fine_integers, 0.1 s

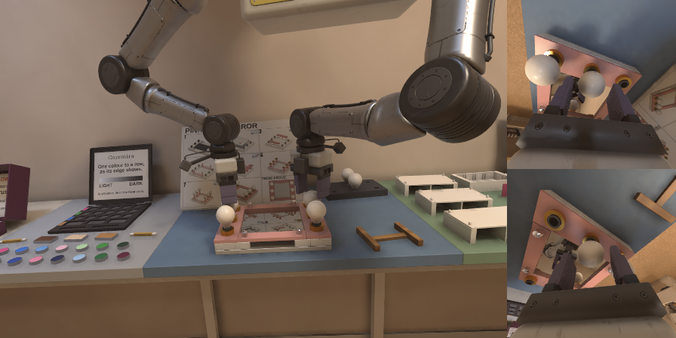R 96 45 111, 0 -1 -100, -58 -81 0, 57. L 60 258 111, 0 0 -100, 94 34 0, 57. Base. Camera -656 9 361, 94 23 -24, 22 -97 -8
9629,4539,11058,29873,-9551,88,5683,6036,25810,11090,18094,25651,-8,5669,0,0,0

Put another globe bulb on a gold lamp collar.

10441,3188,12800,30565,-7071,96,5983,7401,23703,11967,15618,27225,-3,5969,6,16,0
